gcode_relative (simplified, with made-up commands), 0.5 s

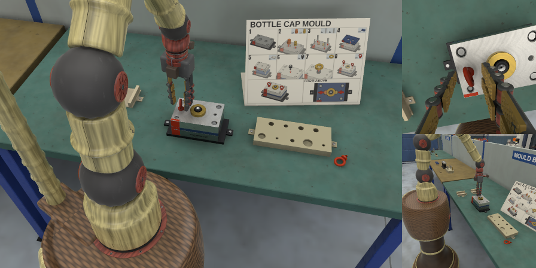R 462 186 983, 0 0 -100, 23 -97 0, 42. Base. Camera -203 -402 1807, 53 40 -75, 59 -81 -2

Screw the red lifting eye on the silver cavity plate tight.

G91 G1 X-0.2 Y-0.1 Z-0.6 A-0.1 B0.1 C-1.5 S1.7
